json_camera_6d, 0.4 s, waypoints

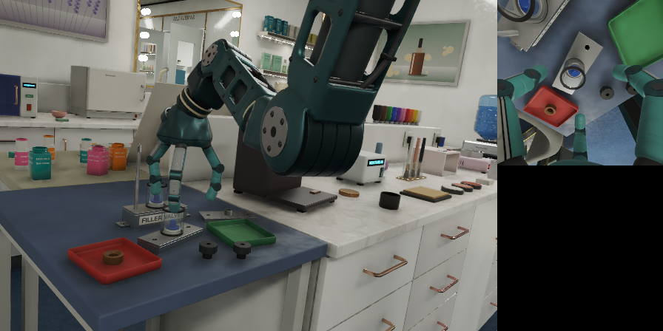R -122 52 711, -11 98 18, 86 18 -47, 98, tips 0 -57 153, 49 29 152, -50 29 153. Camera 1160, 11 -98 -18
{"arm": {"position": [-0.122, 0.052, 0.711], "rotation": [0.496, -0.103, 0.862, 0.861, 0.184, -0.474], "gripper": 0.098, "thumb": [0.000, -0.057, 0.153], "index": [0.049, 0.029, 0.152], "middle": [-0.050, 0.029, 0.153]}}

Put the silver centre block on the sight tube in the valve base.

{"arm": {"position": [-0.130, 0.126, 0.725], "rotation": [0.495, -0.103, 0.863, 0.862, 0.185, -0.472], "gripper": 0.099, "thumb": [0.000, -0.058, 0.152], "index": [0.050, 0.029, 0.152], "middle": [-0.050, 0.029, 0.153]}}
